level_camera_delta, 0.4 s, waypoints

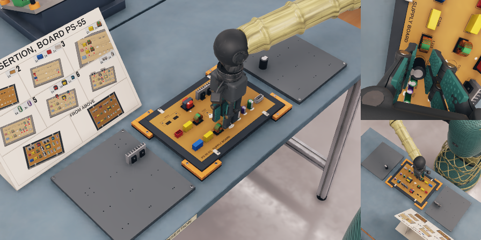R 121 1039 1004, 0 100 0, -70 0 71, 23. Camera 1102, 0 72 69, 100 0 0

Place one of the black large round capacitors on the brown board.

R500504501500500500477
